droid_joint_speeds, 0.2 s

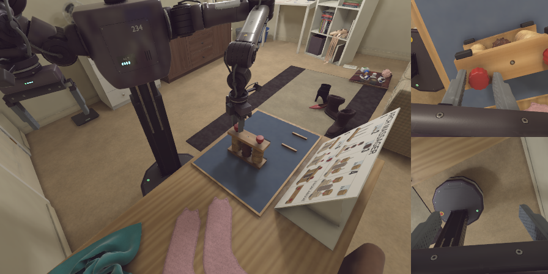R joints -12 133 37 127 -75 44 152, 368 -249 397, 0 0 -100, 0 -100 0, 110. L joints 103 64 -115 117 -75 -2 51, 403 278 158, 0 0 -100, 100 -2 0, 36. Torso joints 772. Base. Camera 901 -57 662, -68 26 -68, 43 90 -9

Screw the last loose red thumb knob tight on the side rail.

[0.01, 0.01, 0.00, -0.01, -0.01, 0.02, -0.01, 0.00, 0.01, 0.00, 0.02, 0.01, -0.02, 0.01, 2.23, 0.67, -0.008, 0.000, 0.000, 0.00]
